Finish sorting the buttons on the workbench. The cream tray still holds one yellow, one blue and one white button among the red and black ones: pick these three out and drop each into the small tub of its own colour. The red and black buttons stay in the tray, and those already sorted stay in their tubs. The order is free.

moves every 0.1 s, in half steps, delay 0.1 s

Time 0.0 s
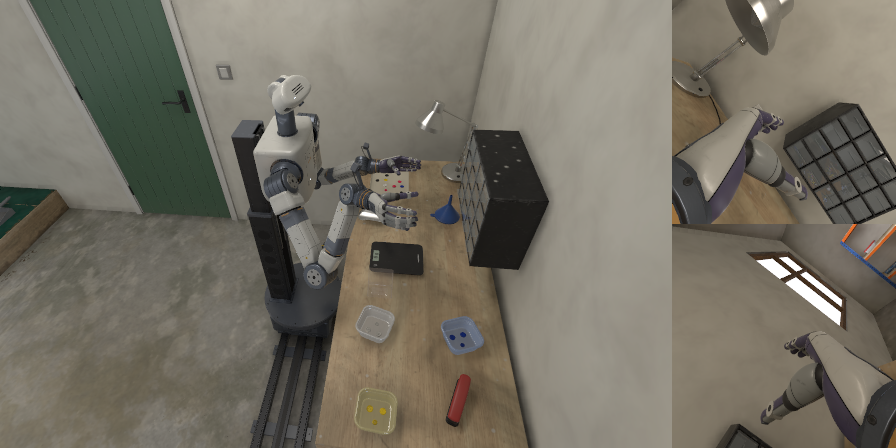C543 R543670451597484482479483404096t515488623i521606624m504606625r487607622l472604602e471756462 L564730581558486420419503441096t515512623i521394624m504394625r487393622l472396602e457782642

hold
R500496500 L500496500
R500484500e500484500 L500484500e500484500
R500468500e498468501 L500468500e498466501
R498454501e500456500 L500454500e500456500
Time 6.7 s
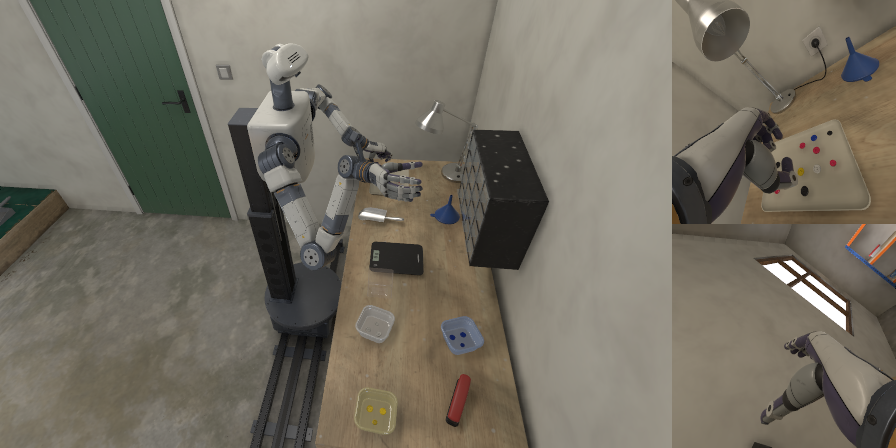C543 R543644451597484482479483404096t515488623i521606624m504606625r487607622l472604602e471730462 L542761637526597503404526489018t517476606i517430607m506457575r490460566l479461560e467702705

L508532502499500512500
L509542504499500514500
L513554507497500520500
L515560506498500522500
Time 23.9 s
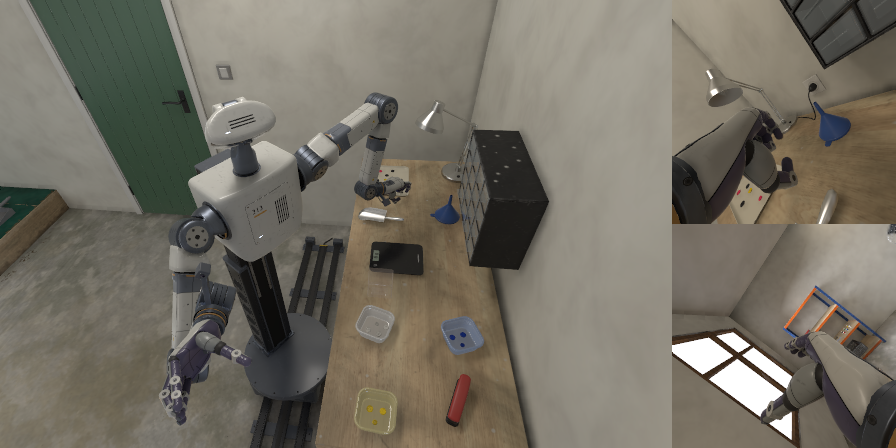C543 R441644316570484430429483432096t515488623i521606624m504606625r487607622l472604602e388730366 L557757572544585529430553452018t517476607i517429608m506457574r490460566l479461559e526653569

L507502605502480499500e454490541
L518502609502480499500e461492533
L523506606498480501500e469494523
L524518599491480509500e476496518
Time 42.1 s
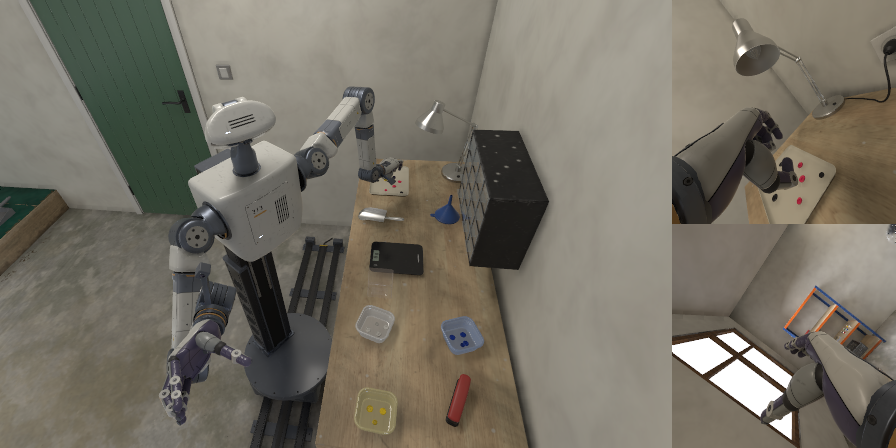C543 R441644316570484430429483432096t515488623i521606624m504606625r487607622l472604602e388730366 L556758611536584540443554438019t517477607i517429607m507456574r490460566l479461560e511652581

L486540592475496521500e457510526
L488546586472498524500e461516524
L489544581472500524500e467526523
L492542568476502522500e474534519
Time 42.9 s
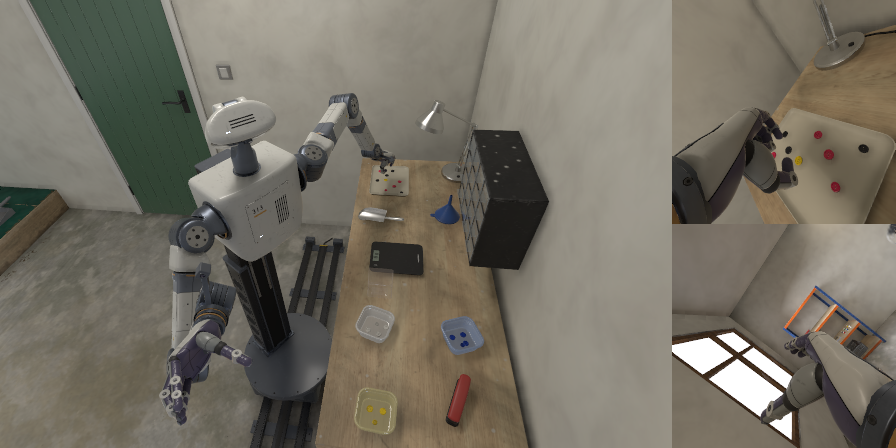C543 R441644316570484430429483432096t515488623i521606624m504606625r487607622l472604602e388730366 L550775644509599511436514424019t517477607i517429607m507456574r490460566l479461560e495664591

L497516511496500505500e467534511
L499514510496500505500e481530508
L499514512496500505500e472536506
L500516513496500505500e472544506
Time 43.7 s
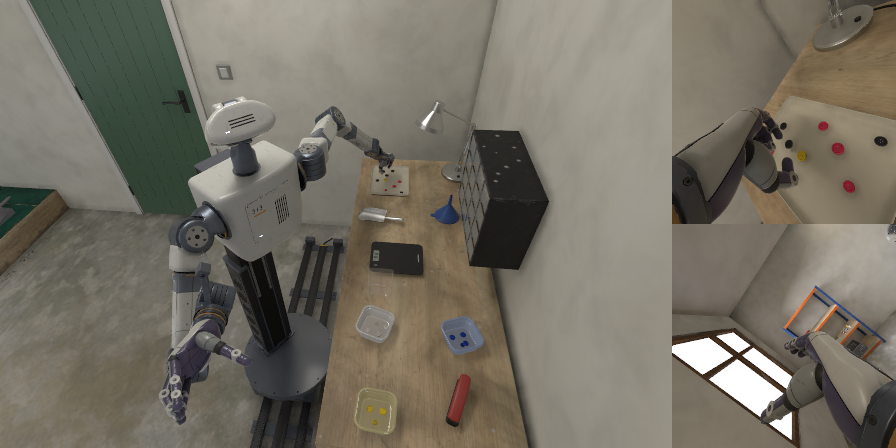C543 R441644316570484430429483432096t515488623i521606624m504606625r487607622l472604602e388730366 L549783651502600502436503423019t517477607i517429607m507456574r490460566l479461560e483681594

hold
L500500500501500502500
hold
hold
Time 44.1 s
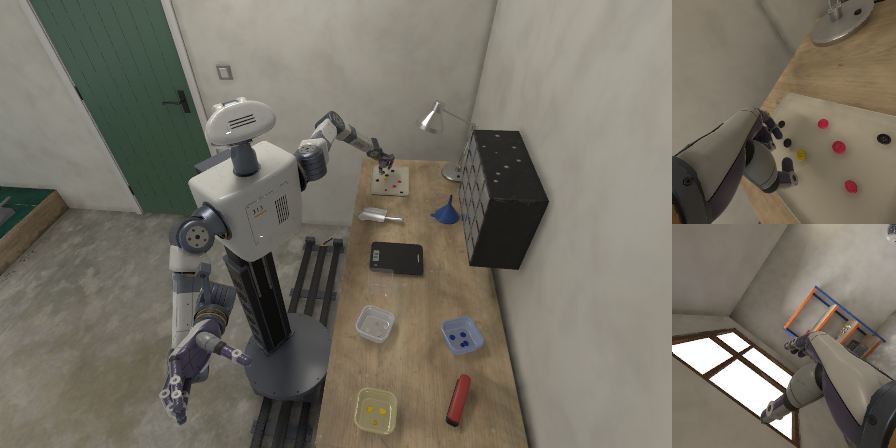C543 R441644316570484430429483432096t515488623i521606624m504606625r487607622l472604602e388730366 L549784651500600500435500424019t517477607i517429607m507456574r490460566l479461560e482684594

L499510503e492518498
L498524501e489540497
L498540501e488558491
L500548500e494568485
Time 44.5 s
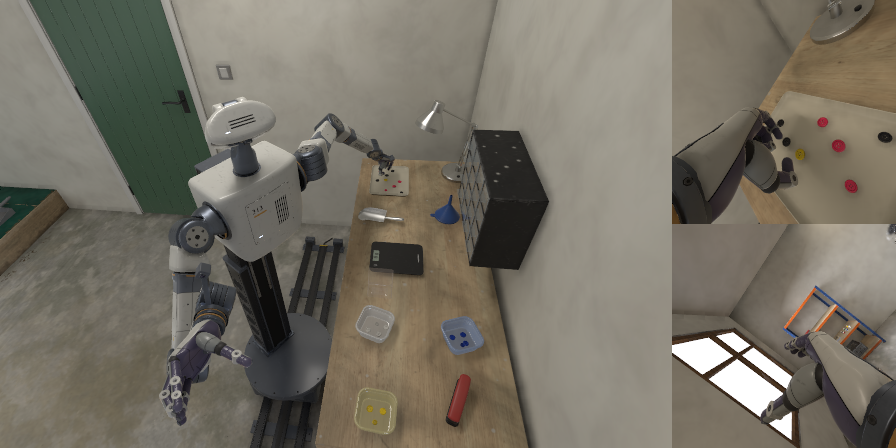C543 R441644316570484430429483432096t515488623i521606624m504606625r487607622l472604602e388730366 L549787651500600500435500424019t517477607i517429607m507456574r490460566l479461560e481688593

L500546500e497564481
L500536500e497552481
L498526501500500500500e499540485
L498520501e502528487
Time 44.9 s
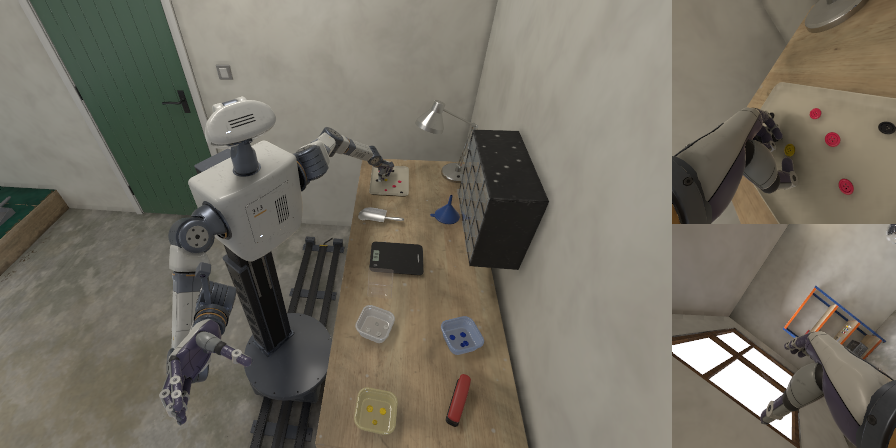C543 R441644316570484430429483432096t515488623i521606624m504606625r487607622l472604602e388730366 L549796651500600500435500424019t517477607i517429607m507456574r490460566l479461560e480701590

L500512500
hold
Li500500501
Lt501495500i500504501
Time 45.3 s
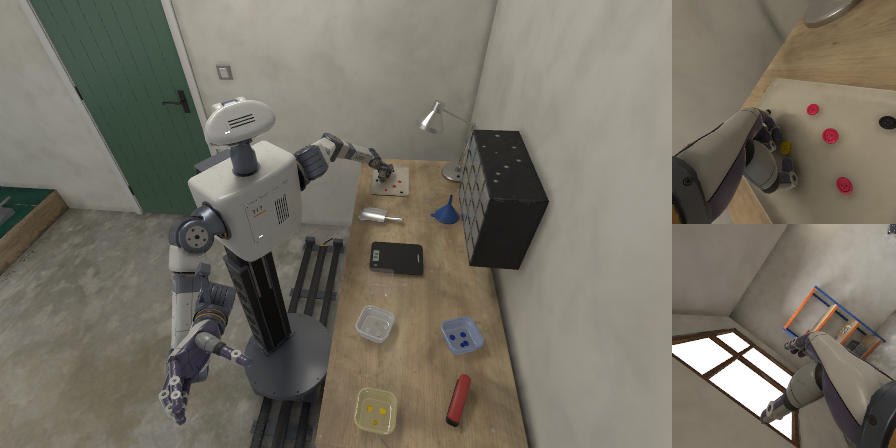C543 R441644316570484430428484432096t515488623i521606624m504606625r487607622l472604602e388730366 L549798651500600500435500424018t517476606i517429607m507456574r490460566l479461560e480705588

hold
Li500504501
Li500504500
Lt500499500i501504500
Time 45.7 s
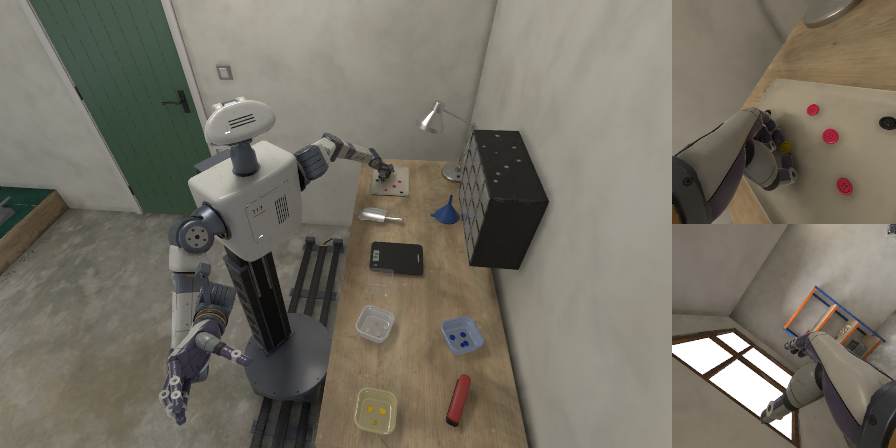C543 R441644316570484430429484432096t515488623i521606624m504606625r487607622l472604602e388730366 L549798651500600500435500424012t518472606i517434607m507456574r490460566l479461560e481705588

Lt500499500i501504500
Lt500497500i500504501
Li500504501
Lt500499501i500502501
Lt500499499i500501499l500500499
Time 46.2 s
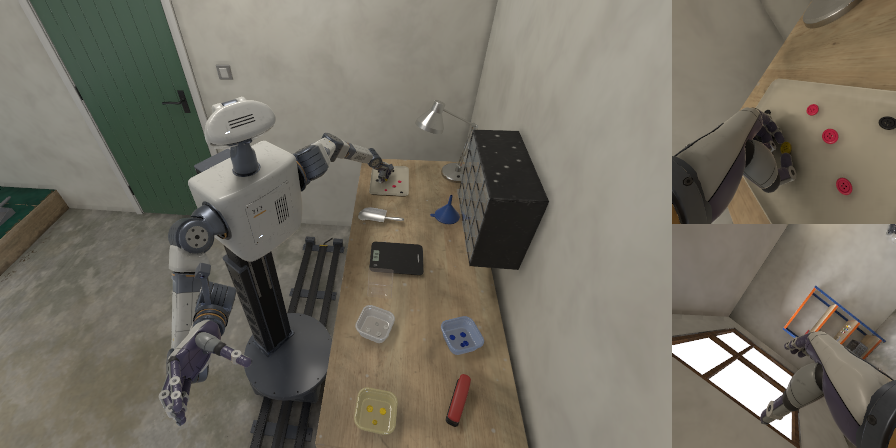C543 R441644316570484430429484432096t515488623i521606624m504606625r487607622l472604602e388730366 L549798651500600500435500424007t517470607i518439608m507456574r490460566l479461560e481705588

L500502500t500497498i500502498m500500497r500500497l500500497
L499496498
L500488500i500504499m500500497r500500497l501500497e488494504
L500482500t500499500i500503500m500500497r500500497l501499498e484496504
L500478500m500500497l500499498e484494504
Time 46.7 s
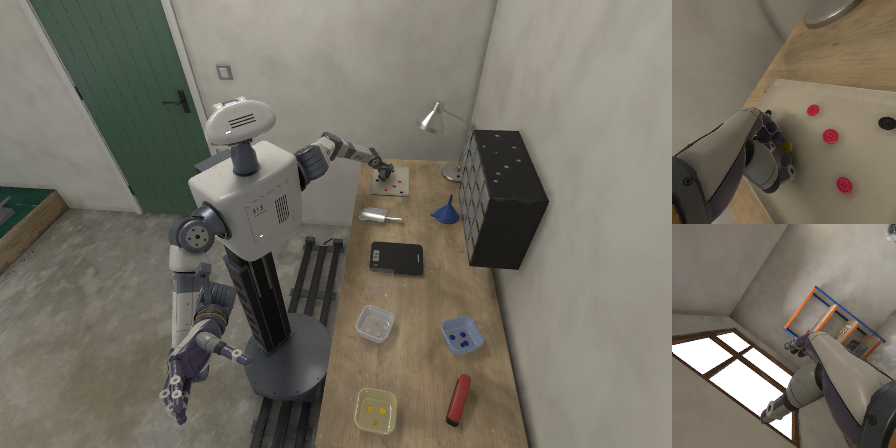C543 R441644316570484430429483432096t515488623i521606624m504606625r487607622l472604602e388730366 L549797651500600500435500424006t517468606i518439607m507456571r490460563l479461556e478704589

L500472500r500499498e481490506
L500468500e477490508
L500462500
L500458500
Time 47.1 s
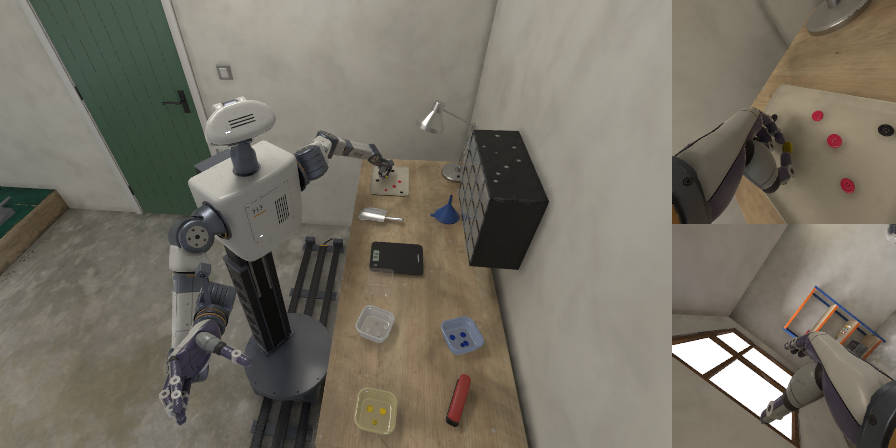C543 R441644316570484430429483432096t515488623i521606624m504606625r487607622l472604602e388730366 L549791651500600500435500424006t517469607i518439608m507456568r490459560l479460555e475703590

L500464500
L500476500
L500488500
hold
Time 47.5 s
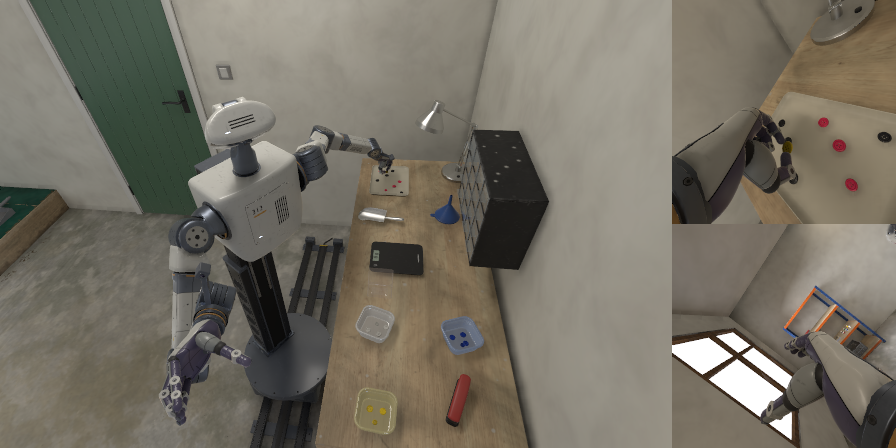C543 R441644316570484430428483432096t515488623i521606624m504606625r487607622l472604602e388730366 L549784651500600500435500424006t517469607i518439608m507456568r490459560l478460555e472697592

hold
hold
L499494494504500498500
L496486484506498494500
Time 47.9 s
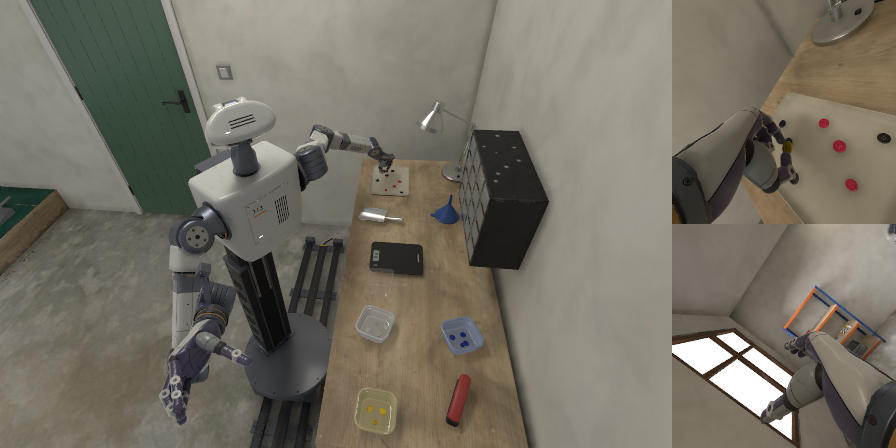C543 R441644316570484430429483432096t515488623i521606624m504606625r487607622l472604602e388730366 L549783651501600501435501424006t517469607i518439608m507456568r490459560l478460555e471697592

L492478473511498492500
L492470464516498487500
L491460455521496484500t500498499i501504498e427512492
L490452448524494480500e440482498
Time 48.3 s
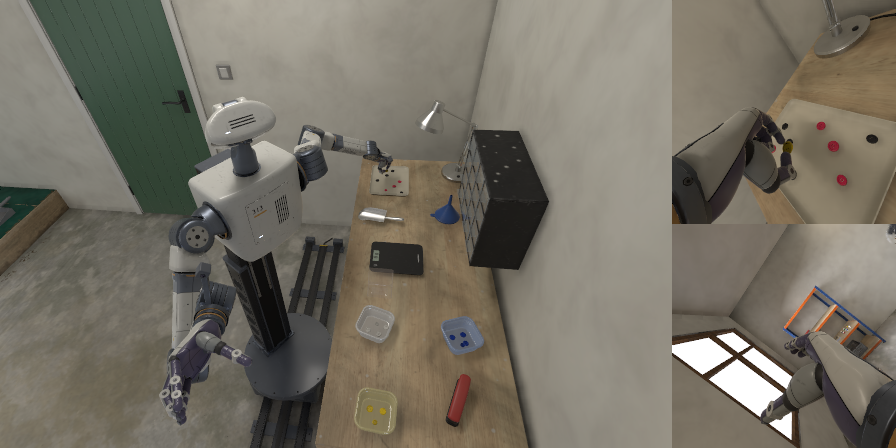C543 R441644316570484430428483432096t515488623i521606624m504606625r487607622l472604602e388730366 L548778645507599510437513423006t517469607i518439608m507456568r490459560l478460555e462697592

L492448443527494479500t500497499e462444509
L491448437527494479500i501505498m500500499l500500499e482434512
L490448431529494478500t500496498r500499499l500499499e491444509
L487448425529496478500m500500498r500499498l500499498e497456506
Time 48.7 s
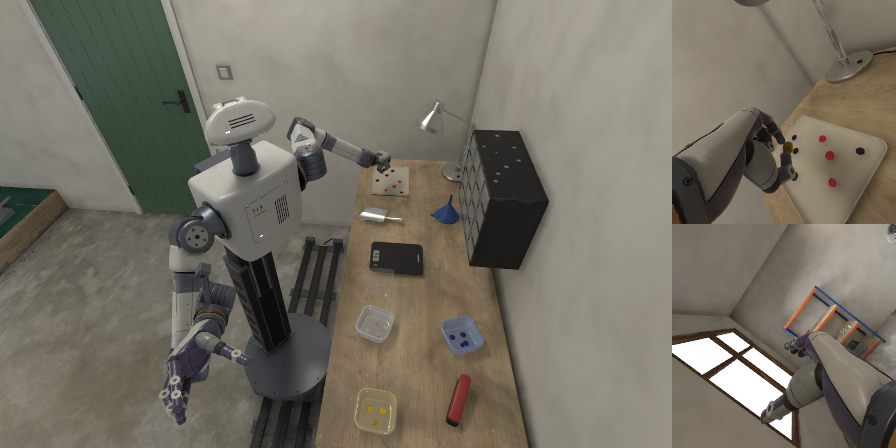C543 R441644316570484430428483432096t515488623i521606624m504606625r487607622l472604602e388730366 L546766633522593531445538426006t517469607i518439608m507456567r490459560l478460554e452688593

L487458414522500481500m500499498e511456508
L485472401514504488500r500500498e528450510
L486488394505510497500m500500499e551442511
L486498390501512502500e573442508
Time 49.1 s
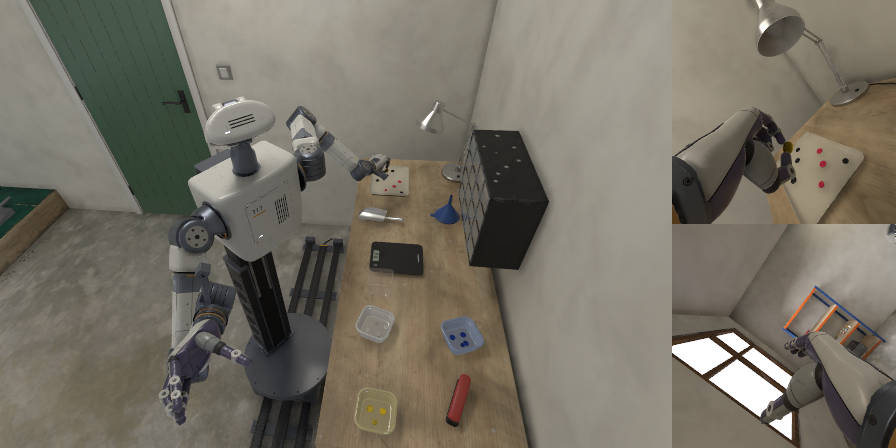C543 R441644316570484430428484432096t515488623i521606624m504606625r487607622l472604602e388730366 L544757614533584543450554433006t517469607i518439608m507455565r490458558l478459553e454678595

L494504392497514504500e584454504
L503504392497518504500e580474500
L519504396497522504500
L533504398499526503500
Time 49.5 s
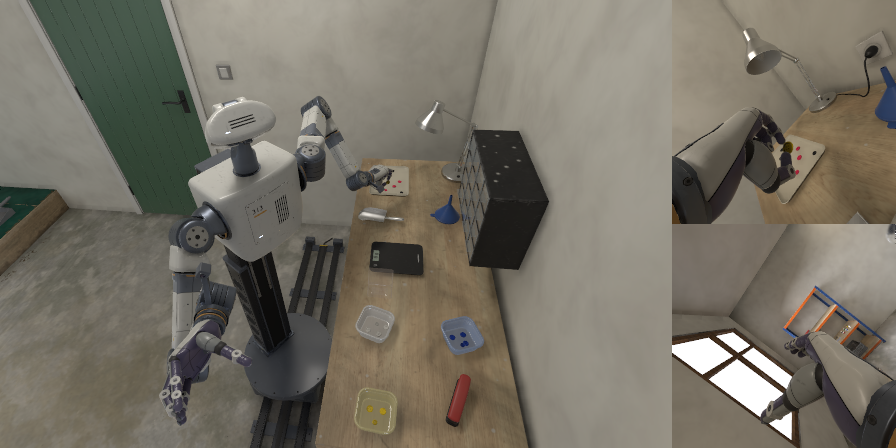C543 R441644316570484430428483432096t515488623i521606624m504606625r487607622l472604602e388730366 L544757590537585538441553439006t517469607i518439608m507456565r490458558l478459553e469669596

L543502399499528503500
L547502402499530503500
L551500404500530500500e575506487
L552500403500532500500e599490473
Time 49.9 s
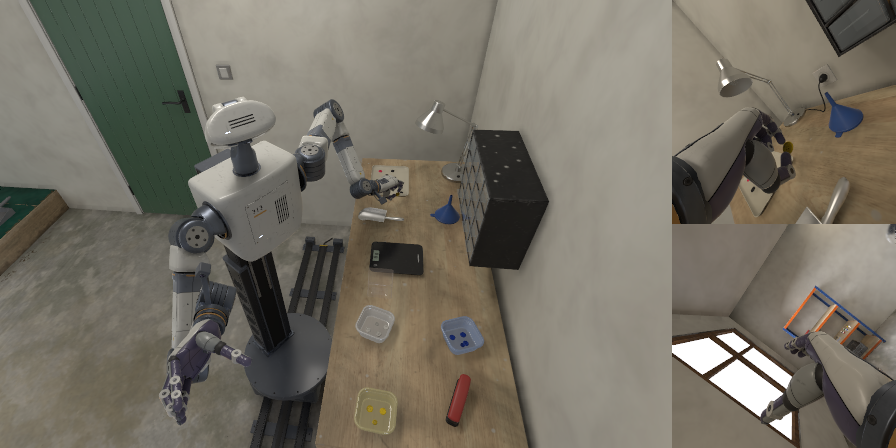C543 R441644316570484430428483432096t515488623i521606624m504606625r487607622l472604602e388730366 L555757566544585528428552454006t517469607i518439608m507456565r490458558l478459553e486673594

Re495498503 L550500403500532500500e613480461
L546502400500532500500e608482455
L538502398500530500500e594490451
L527500394498530501500e579498453
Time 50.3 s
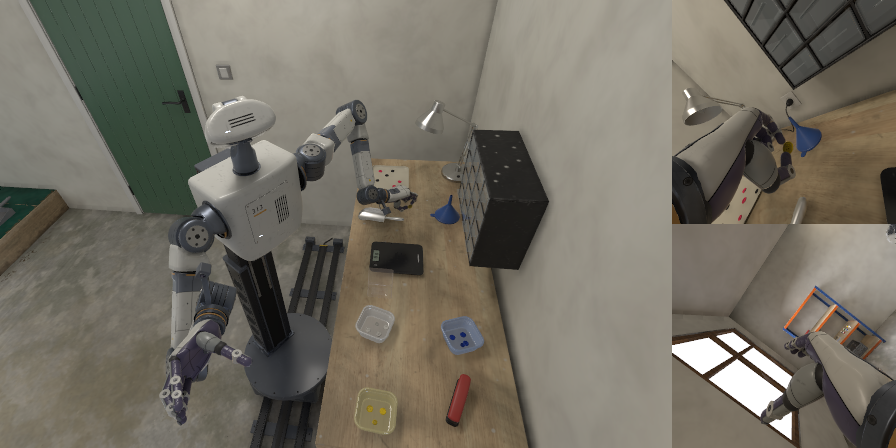C543 R441644316570484430428483432096t515488623i521606624m504606625r487607622l472604602e387730366 L565757544550585517419552473006t517469607i518439608m507456565r490458558l478459553e509669585

L517500393498532501500e561508458
L514498392500532500500
L513500393500530500500
L513500393500530500500
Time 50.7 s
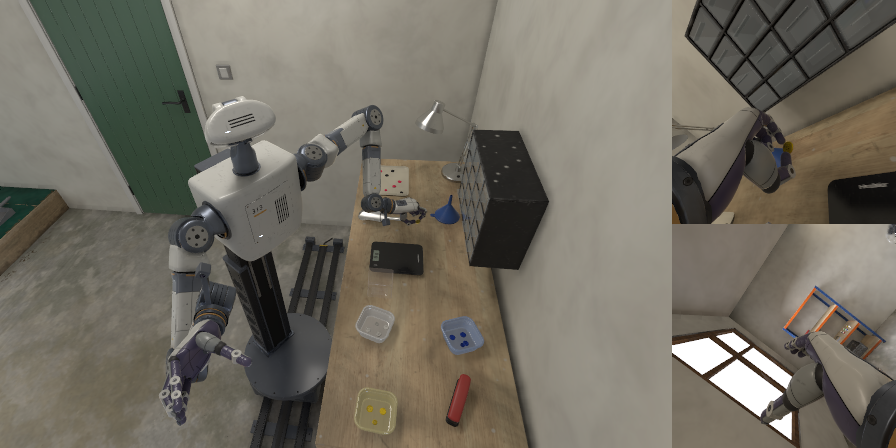C543 R441644316570484430428483432096t515488623i521606624m504606625r487607622l472604602e387730366 L569757524551586506415552489006t517469607i518439608m507456565r490458558l478459553e519671579

L508500393500532500500
L503500392500532500500
L492498393499532498500
L478500396500532500500
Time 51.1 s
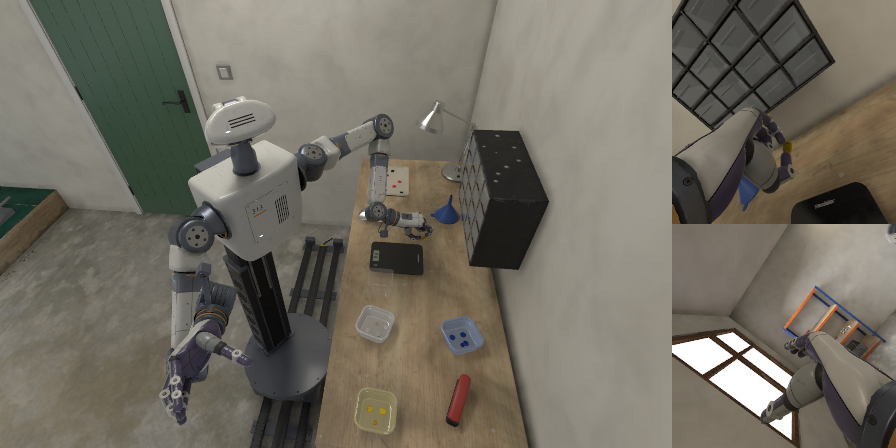C543 R441644316570484430428483432096t515488623i521606624m504606625r487607622l472604602e387730366 L570757500551586495415552509006t517469607i518439608m507456565r490458558l478459553e528677570

L469500396500532500500
L466500396498530501500
L464500396498530501500
L463500397500532500500e535518442
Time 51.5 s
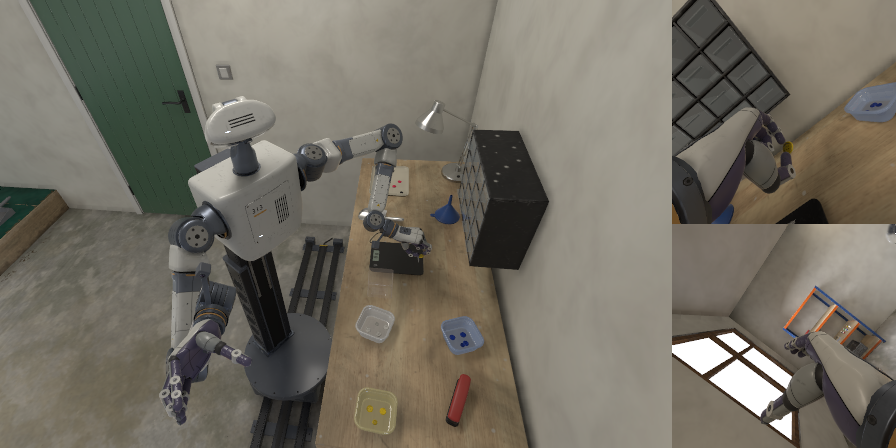C543 R441644316570484430428483432096t515488623i521606624m504606625r487607622l472604602e387730366 L563757474548586481420552530006t517469607i518439608m507456565r490458558l478459553e537683558

L459500399500532500500
L456498401500532500500
L445500407500532500500
L437500413498532501500e519522439
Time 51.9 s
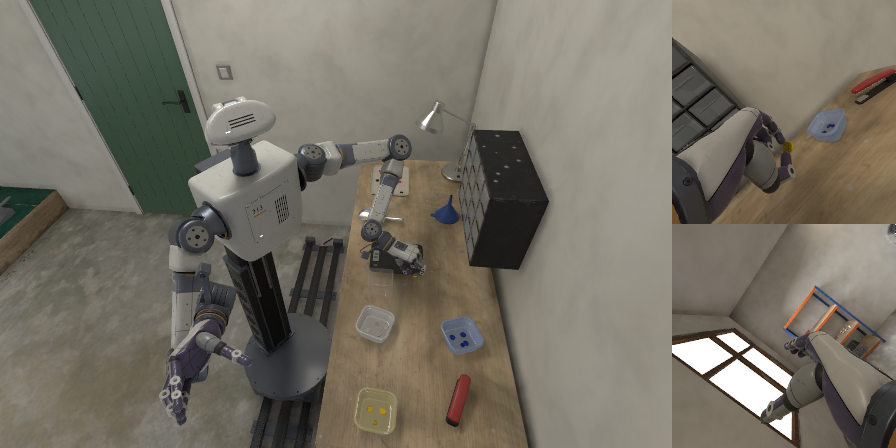C543 R441644316570484430428484432096t515488623i521606624m504606625r487607622l472604602e387730366 L554757455543586472428552547006t517469607i518439608m507456565r490458558l478459553e543686548

L432500416498530501500e521518434
L428500418500530500500e519518430
L428500421500530500500e514520433
L426500422500532500500e511516433
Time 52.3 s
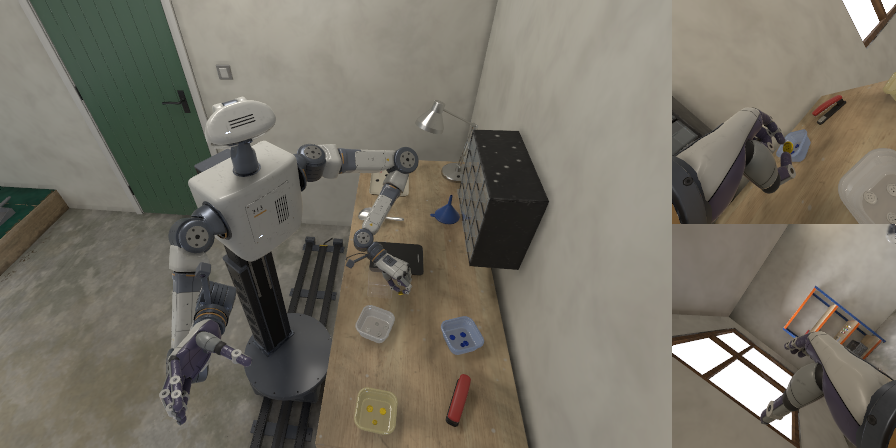C543 R441644316570484430428484432096t515488623i521606624m504606625r487607622l472604602e387730366 L539757436536586463441552562006t517469607i518439608m507456565r490458558l478459553e547691534

L424500423498532501500e506518426
L424500423498530501500e505516425
L435500417498526501500e502514419
L448500408497524499500e498512417
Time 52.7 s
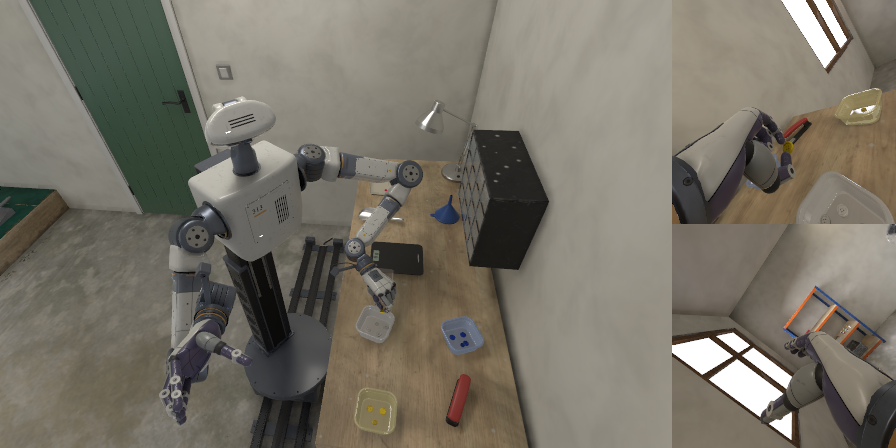C543 R441644316570484430428483432096t515488623i521606624m504606625r487607622l472604602e387730366 L523758419527585455456552573006t517469607i518439608m507456565r490458558l478459553e549695518

L464500399497520499500e493510415
L477500394497516499500e491504416
L485502392496514497500e485506417
L488508393495514498500e479510420
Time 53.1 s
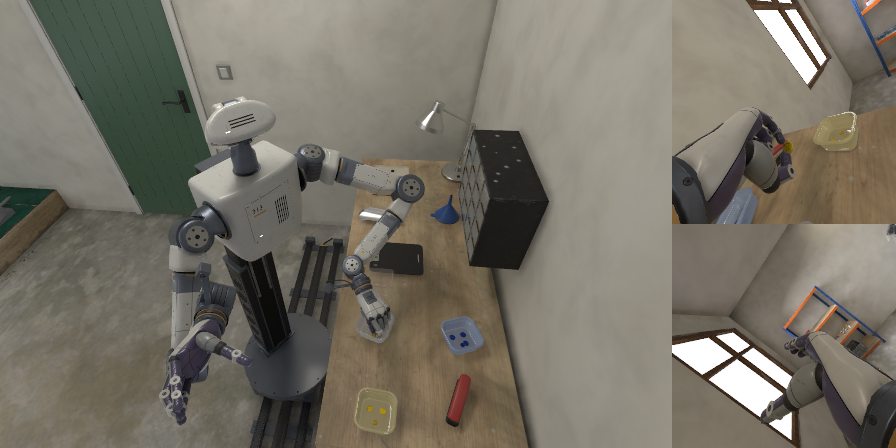C543 R441644316570484430428484432096t515488623i521606624m504606625r487607622l472604602e387730366 L515758394521584450468554578006t517469607i518439608m507456565r490458558l478459553e547697495

L487516396495512498500e474516423
L488524402495510498500e468522429
L488528415495508498500e467524438
L492526431496506500500e470524453
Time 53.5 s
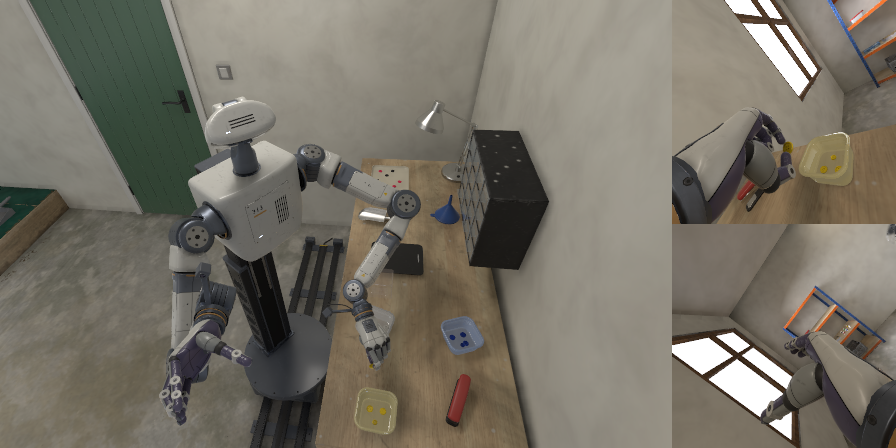C543 R441644316570485430428484432096t515488623i521606624m504606625r487607622l472604602e387730366 L512762374518582446474557578006t517469607i518439608m507456565r490458558l478459553e543700483

L496520450497504499500e476518463
L497514465497502499500
L499508482
hold
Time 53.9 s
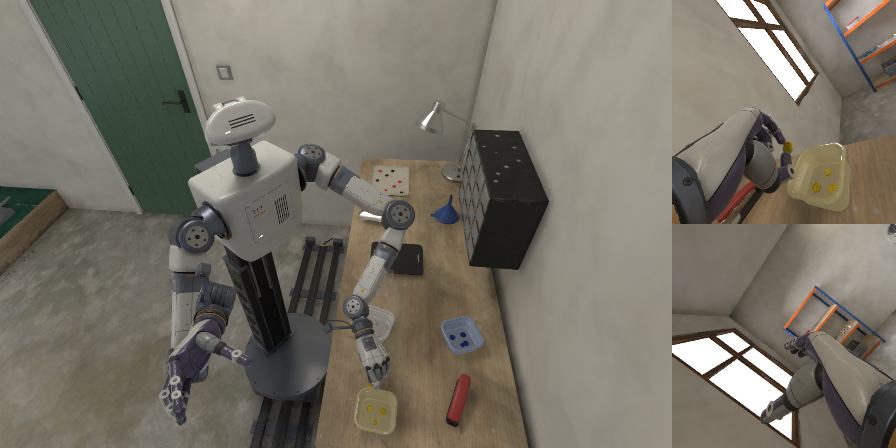C543 R441644316570484430428484432096t515488623i521606624m504606625r487607622l472604602e387730366 L511766364517581444477559578006t517469607i518439608m507456565r490458558l478459553e537704474

hold
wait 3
L500502500
hold
hold
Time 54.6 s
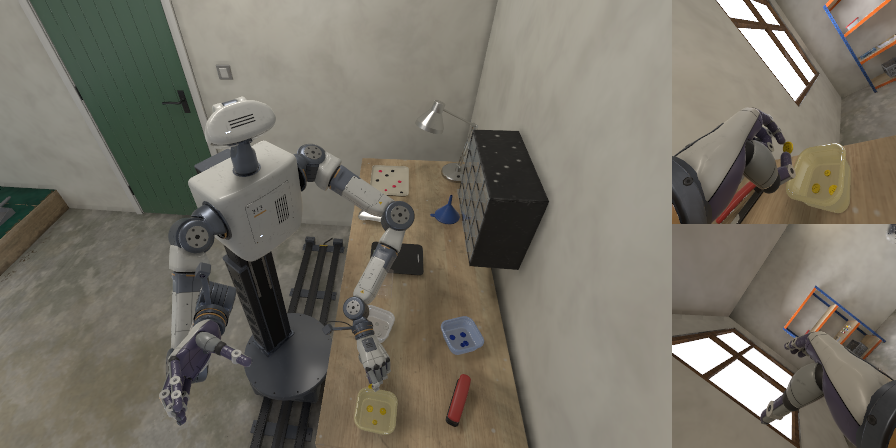C543 R441644316570484430429483432096t515488623i521606624m504606625r487607622l472604602e387730366 L511766364517581444477559578006t517469607i518439608m507456565r490458558l478459553e537704474

hold
L502508495
L504520486503500501500
L505532477505500502500
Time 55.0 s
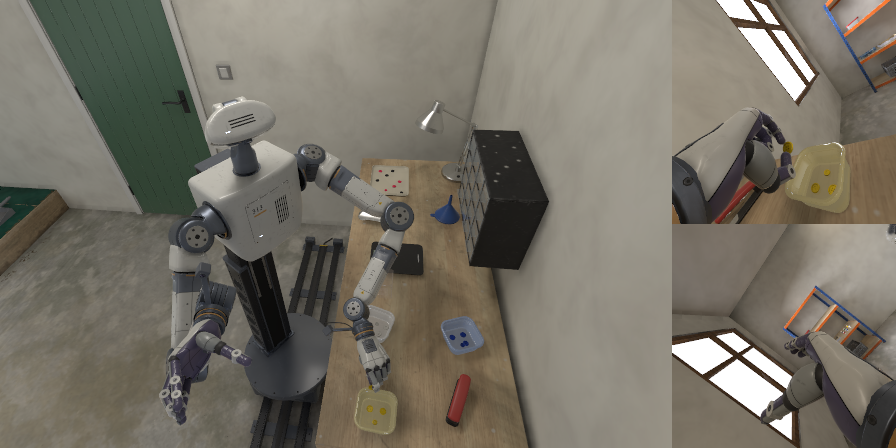C543 R441644316570484430428483432096t515488623i521606624m504606625r487607622l472604602e387730366 L512768363517581444477558578006t517469607i518439608m507456565r490458558l478459553e536705473

L506542469505500502500
L506546469e471520472
L505548472503500501500
L505544477503500501500
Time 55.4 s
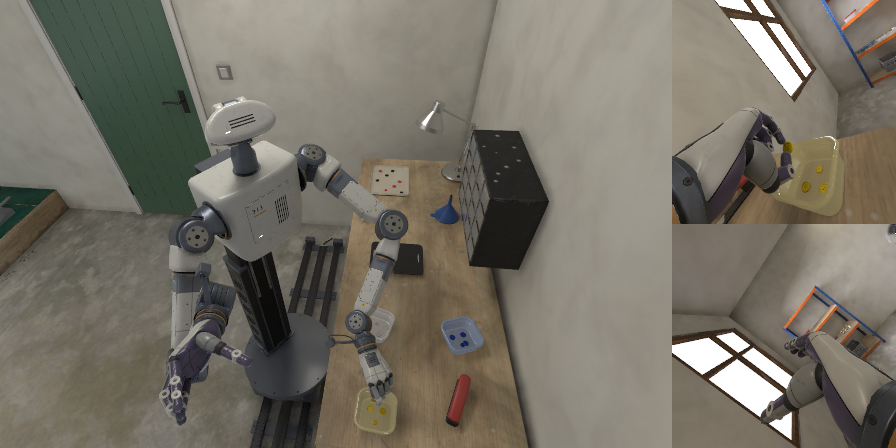C543 R441644316570484430428483432096t515488623i521606624m504606625r487607622l472604602e387730366 L513776357516583446476556579006t517469607i518439608m507456565r490458558l478459553e532709468

L503540485503500501500
L503532489
L503526494t501497499i501504498
L501514497t500499499i500501499
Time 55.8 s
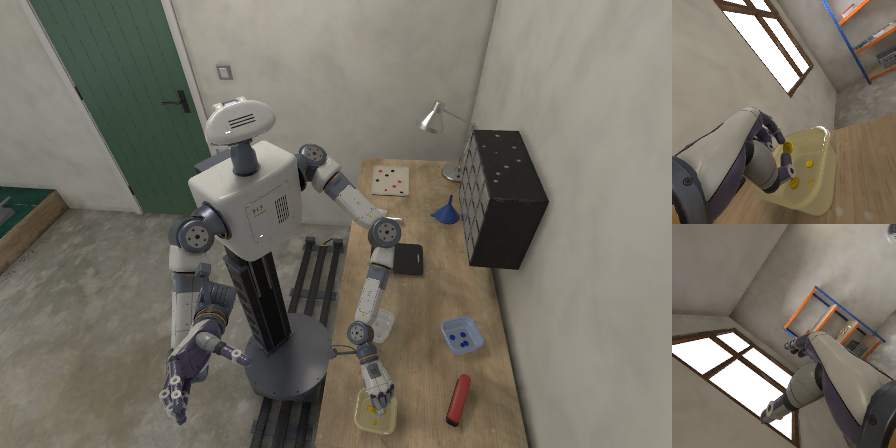C543 R441644316570484430428483432096t515488623i521606624m504606625r487607622l472604602e387730366 L514785354515584448476554580006t518469607i518439608m507456565r490458558l478459553e525715465

Lt500501500i500499500
Lt500504500i500497500
Lt499506500i499494500
Lt499507500i499491500m500501504r500500502l501501502
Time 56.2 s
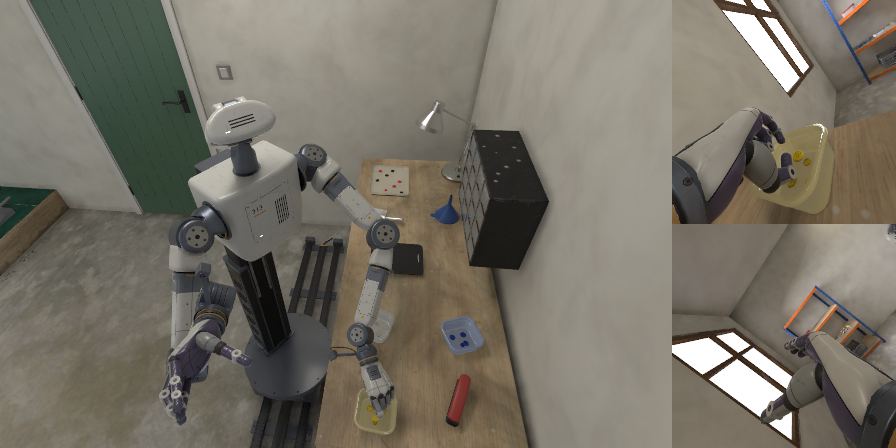C543 R441644316570484430429483432096t515488623i521606624m504606625r487607622l472604602e387730366 L514786354515584448476554580011t517472607i518436608m507456565r490458558l478459553e525715465

Lm500500506l500501504
Li499497500m500500506r500501506
Lm500500505l500500503
Lr500501505
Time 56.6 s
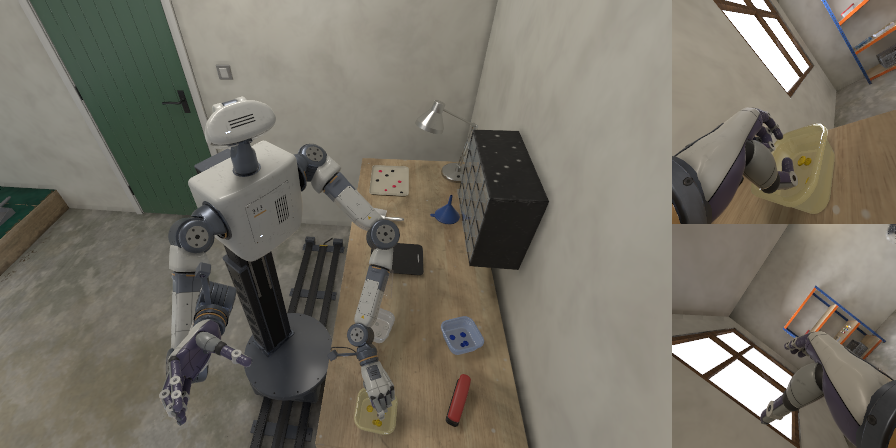C543 R441644316570484430429483432096t515488623i521606624m504606625r487607622l472604602e387730366 L514786354515584448476554580018t517477607i517430608m507456572r490459563l478460557e525715465

Lm499500502r500500502l500500502
Lr500500502
Lm500500501l500500501
L500498500
L500490500l501501501
L500478500e512480496
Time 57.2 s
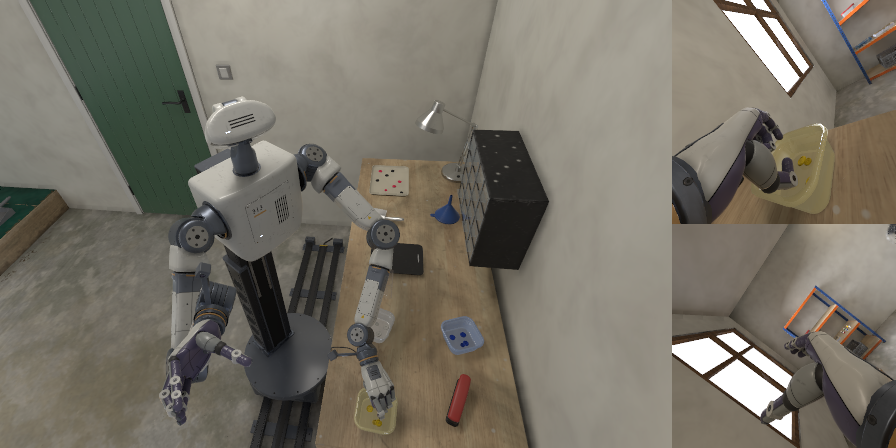C543 R441644316570484430429483432096t515488623i521606624m504606625r487607622l472604602e387730366 L514785354515584448476554580018t517477607i517430608m506457574r490459566l478460559e525715465

L500464500
L498450501t499504500i499494500
L498436508t498511505i498488505
L499424514e537446510
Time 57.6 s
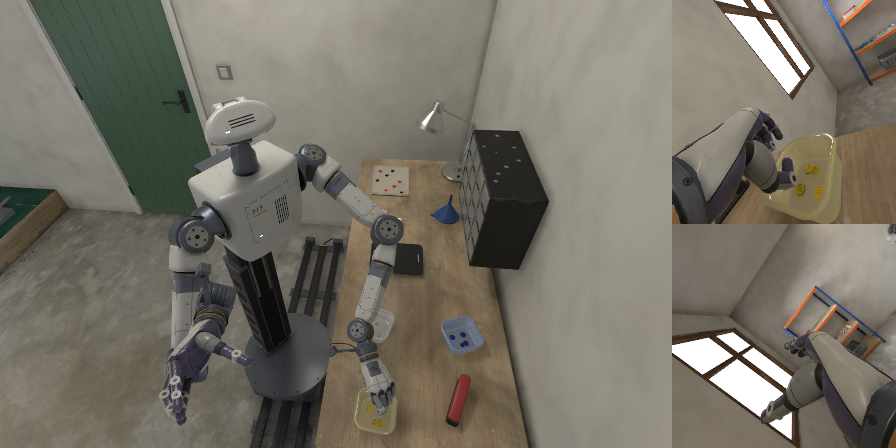C543 R441644316570484430429483432096t515488623i521606624m504606625r487607622l472604602e387730366 L514776354516584448476555580022t516479607i516427608m506457574r490459566l479461559e530708466

L494422522t499507504i499494503e538440511
L490426528e536446519
L491440530e530458522
L494450526e523464517
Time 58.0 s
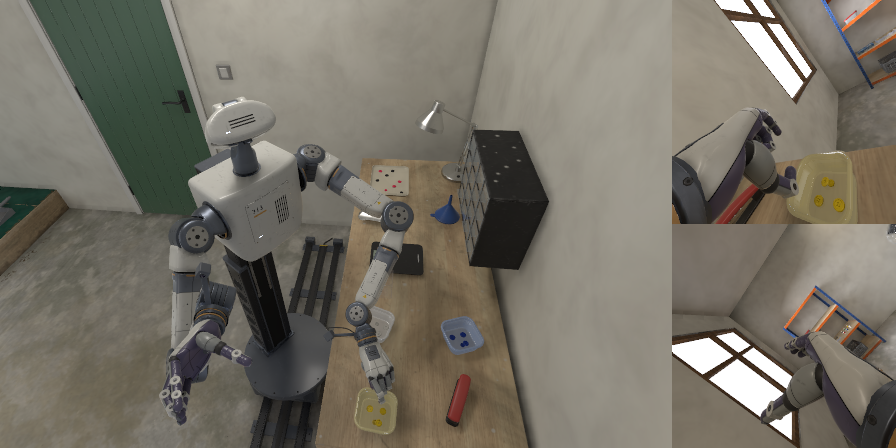C543 R441644316570484430429483432096t515488623i521606624m504606625r487607622l472604602e387730366 L512760359516584448476555580035t515488612i515419613m506457574r490459566l479461559e538697470

L494464519
L496476514
L497490506
hold
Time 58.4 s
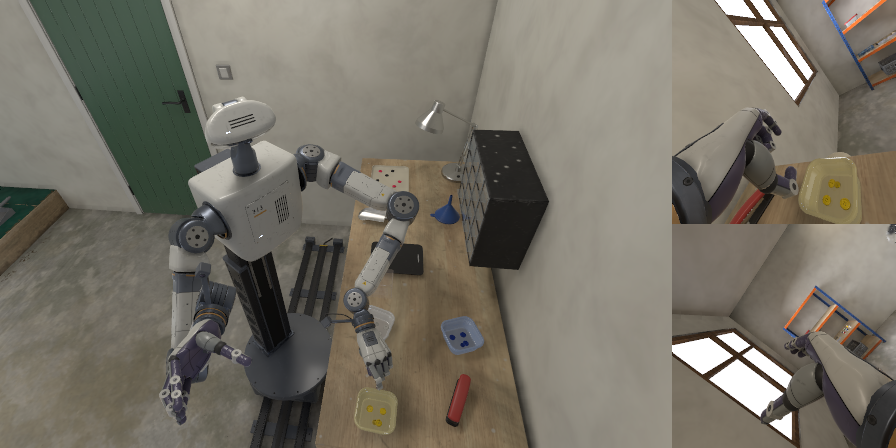C543 R441644316570484430429483432096t515488623i521606624m504606625r487607622l472604602e387730366 L511754363516584448476555580035t515488612i515419613m506457574r490459566l479461559e540693472

hold
hold
hold
hold
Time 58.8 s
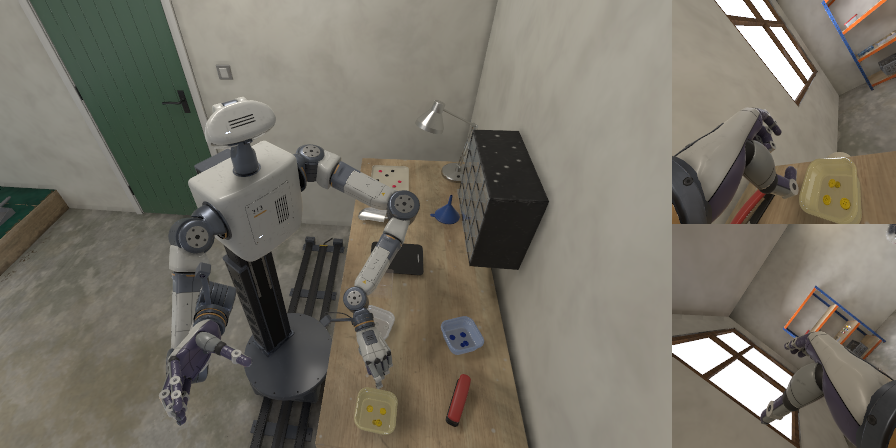C543 R441644316570484430429483432096t515488623i521606624m504606625r487607622l472604602e387730366 L511753363515584448476554580035t515488612i515419613m506457574r490459566l479461559e540693472

hold
hold
hold
hold
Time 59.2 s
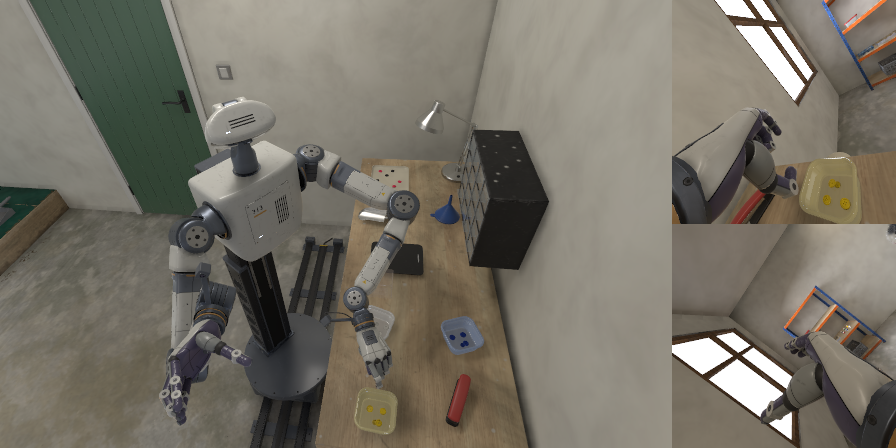C543 R441644316570484430429483432096t515488623i521606624m504606625r487607622l472604602e387730366 L511753363515584448476554580035t515488612i515419613m506457574r490459566l479461559e540693472

done
